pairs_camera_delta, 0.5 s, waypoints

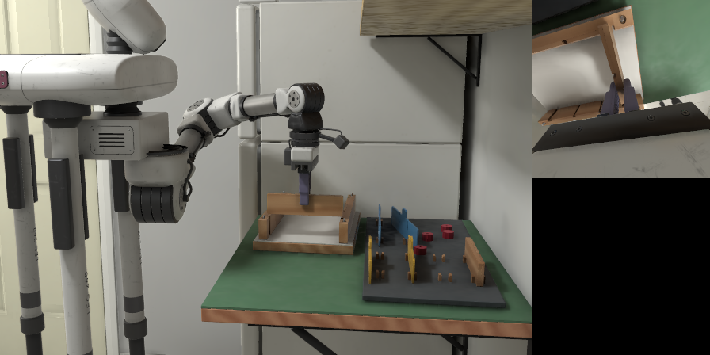R 86 47 1438, 0 98 19, -19 18 -96, 10. Base. Camera 1303, -1 -98 -18

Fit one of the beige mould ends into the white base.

position x=+0 y=+13 z=+2 grip=-10 | base forward=+0 left=+0 turn_left=+0.0
